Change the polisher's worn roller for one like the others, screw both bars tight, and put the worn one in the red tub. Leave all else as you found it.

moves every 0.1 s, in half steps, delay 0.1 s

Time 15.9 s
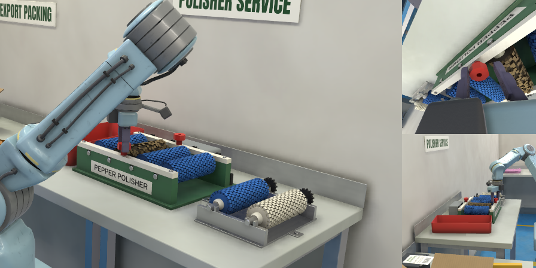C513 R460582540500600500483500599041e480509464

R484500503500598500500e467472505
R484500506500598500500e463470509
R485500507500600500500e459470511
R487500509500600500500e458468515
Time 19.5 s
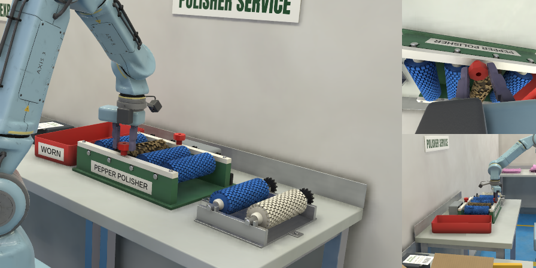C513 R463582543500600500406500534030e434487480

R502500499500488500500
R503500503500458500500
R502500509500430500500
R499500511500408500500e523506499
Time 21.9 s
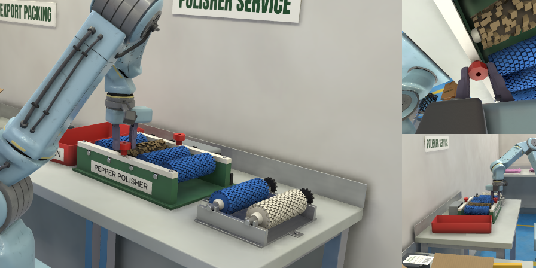C513 R457582542500600500570500571030e471502466

R510502494500398500500e542532490
R510502496500400500500e540532494
R510502499500402500500
R508502501500412500500
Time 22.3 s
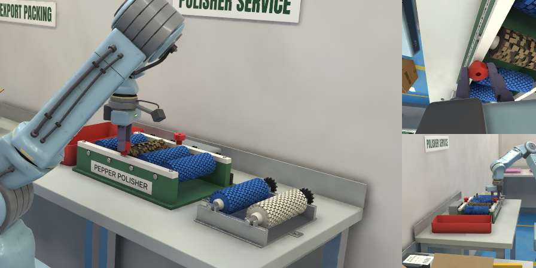C513 R459582541500600500501500600030e480509464

R507502502500426500500
R503502500500456500500
R500502500500484500500
hold
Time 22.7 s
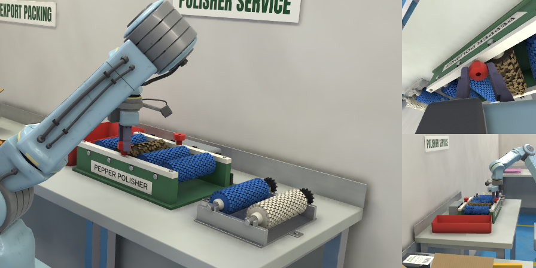C513 R461582541500600500458500591030e482511464

R497502500
R497502500498500501511
hold
hold
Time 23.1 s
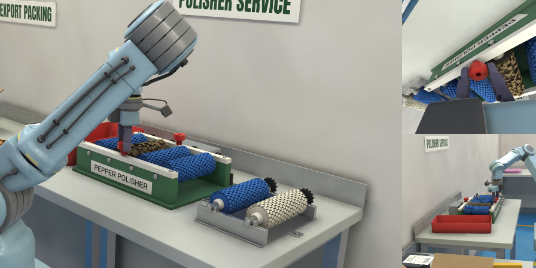C513 R461582541500600500457500590039e482512465

hold
R498502501500506500500
R495502497500530500500e496496495
R493502492500558500500
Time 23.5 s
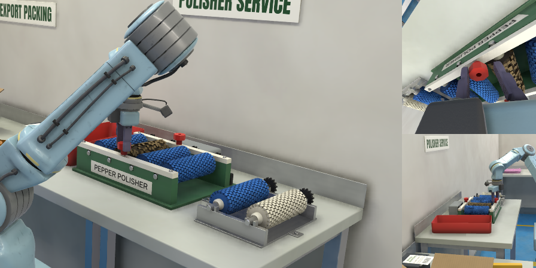C513 R461582541500600500461500592041e482511464

R489500494500580500500
R485500497500592500500e472474501
R484500503500598500500e468474506
R485500505500598500500e463470509
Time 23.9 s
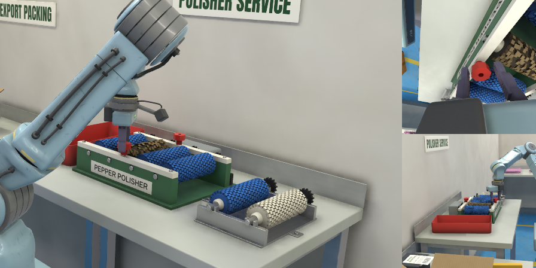C513 R458582540500600500522500598041e476506464

R487500509500600500500e458468513
R488500510502602499500e455468515
R491500514500604500500e455470518
R492500515500606500500e452472521
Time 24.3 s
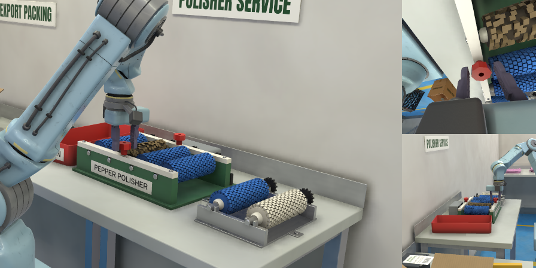C513 R455582542500600500584500555041e466499468

R496500517500606500500e450474525
R499500517500608500500e452476523
R503498519500608500500e456480525
R507498518500608500500e460482524
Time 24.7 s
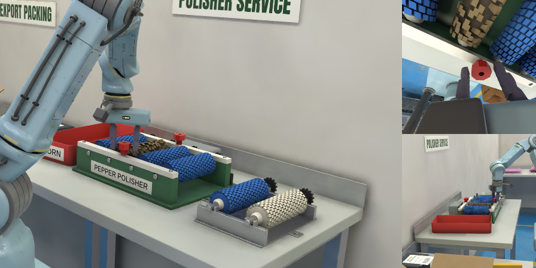C513 R455582545500600500597500476041e456494473

R509500513500608500500e463486521
R512500511500608500500e467490520
R516500510500608500500e472492516
R518500506500608500500e476492515
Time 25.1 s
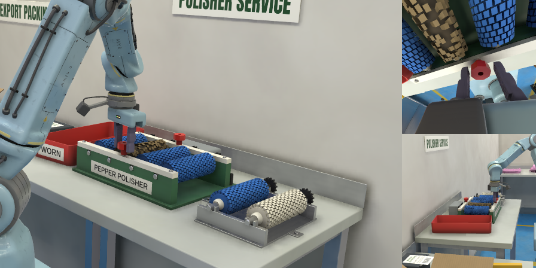C513 R457582548500600500548500412041e448491477

R518498503500608500500e478492511
R517498498500608500500e478494508
R517500496500608500500e478494506
R515500493500608500500e478494506
